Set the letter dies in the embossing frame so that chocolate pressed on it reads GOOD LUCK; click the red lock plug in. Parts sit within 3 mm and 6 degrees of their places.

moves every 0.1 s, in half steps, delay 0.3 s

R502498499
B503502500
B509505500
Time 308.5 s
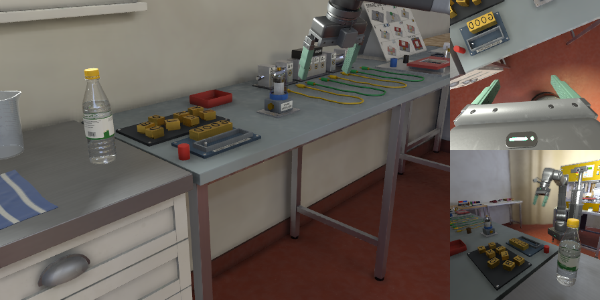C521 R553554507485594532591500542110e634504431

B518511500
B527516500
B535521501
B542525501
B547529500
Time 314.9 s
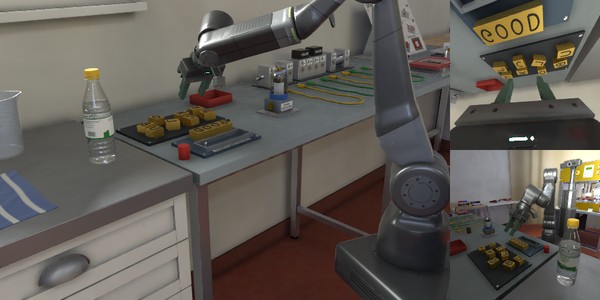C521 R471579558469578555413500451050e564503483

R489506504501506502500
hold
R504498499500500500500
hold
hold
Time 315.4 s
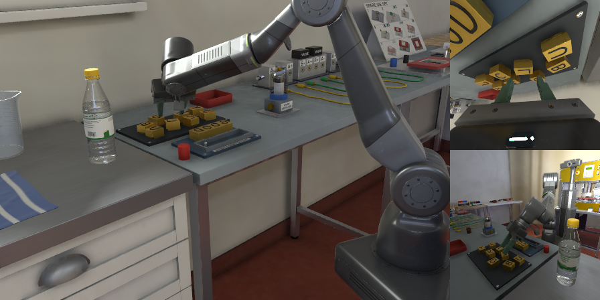C521 R458590562481577562404499471050e545512488

hold
hold
R504496499
hold
R504496499
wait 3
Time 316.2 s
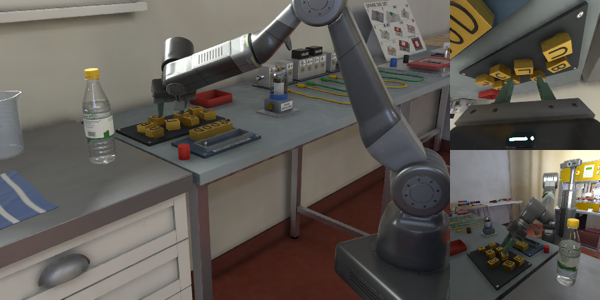C521 R459590562481577561404500471050e546512488

R502498499500502500500
R503500497
R503512497
R502524499
R502526499
R502520499500500500460
R502512499500500500460
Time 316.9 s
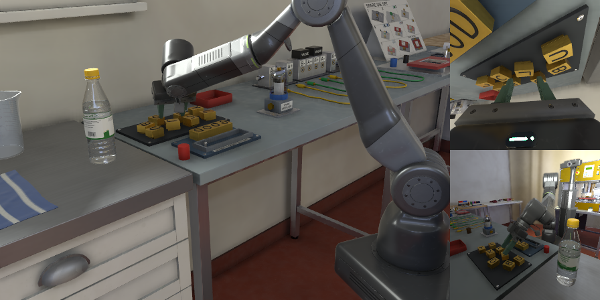C521 R459592562482577562404500472050e545512488

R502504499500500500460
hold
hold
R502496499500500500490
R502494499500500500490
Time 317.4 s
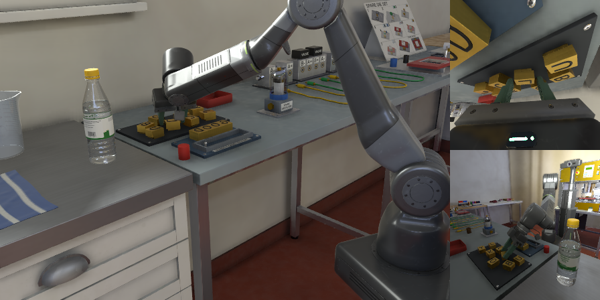C521 R459596562482577562404500472041e544513488

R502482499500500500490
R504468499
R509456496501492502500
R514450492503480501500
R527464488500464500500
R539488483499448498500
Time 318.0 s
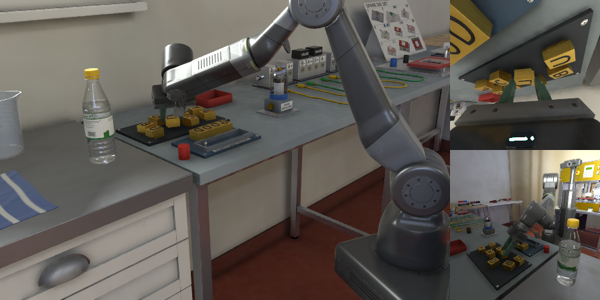C521 R459593562482577561404500472039e545513488

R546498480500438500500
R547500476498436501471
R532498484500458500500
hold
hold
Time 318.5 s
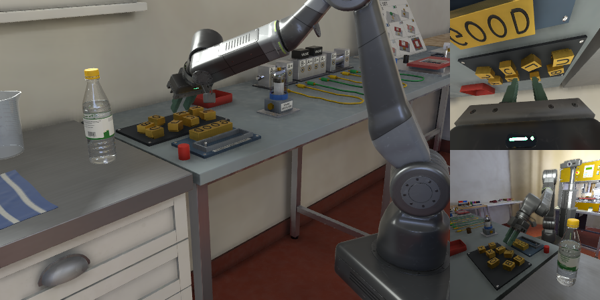C521 R466586558460577550422500438029e562504485

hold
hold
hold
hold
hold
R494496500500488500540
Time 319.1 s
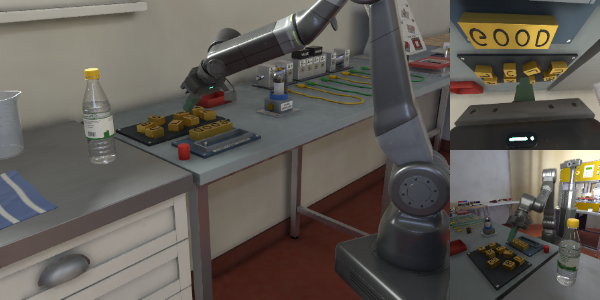C521 R470586556451577542435500424000e567502484

R484496502500476500540
R472506504500462500540
R464516505498448501540
R467518502498454501535
R477514500500466500500
R489506498500482500500
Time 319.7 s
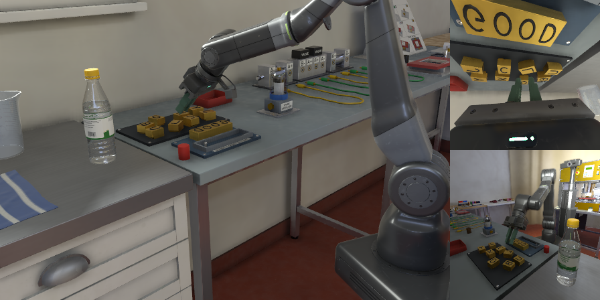C521 R465587557443577530453500412026e566503486

R499502498500494500500
R504498499
hold
hold
hold
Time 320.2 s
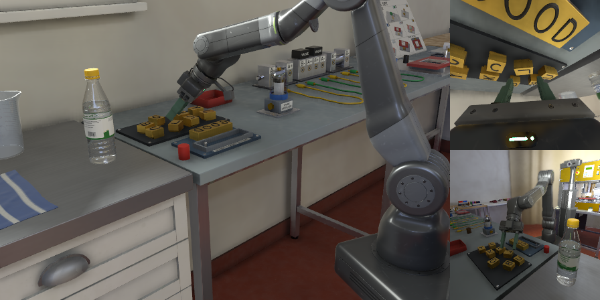C521 R460590557438577517473500404050e561506492

R504498499
R506508498
R504524499
R502528499
R502522499501500502460
R502512499500500500460
R503502501500500500460
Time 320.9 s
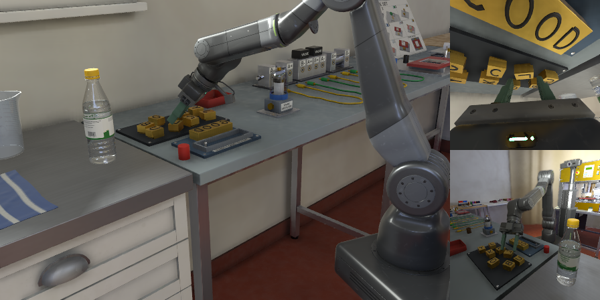C521 R461594557438577517473500404050e560506492

hold
hold
R502498499500500500490
R501496497500500500490
R501486497500500500490
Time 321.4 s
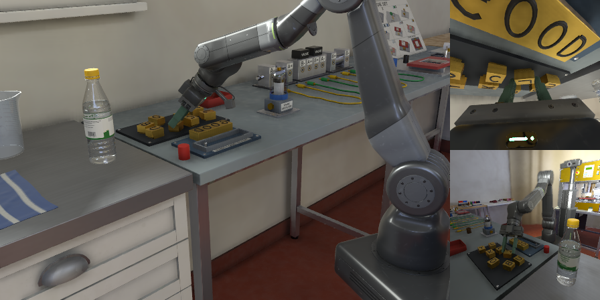C521 R461596557438577517473500404039e559507493

R504472499
R511456496501494502500
R522448491501486502500
R547460482500470500500
R570482471500454500500
R591494463500440500500
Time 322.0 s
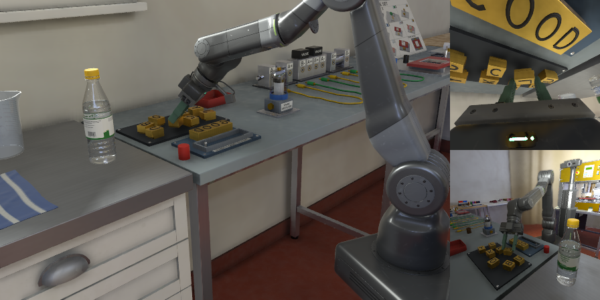C521 R461591556438577516475500403039e561505492

R604496458500430500500
R610496456500428500500
R610498456498430501500
R597506463498440501500
R577516473500452500500
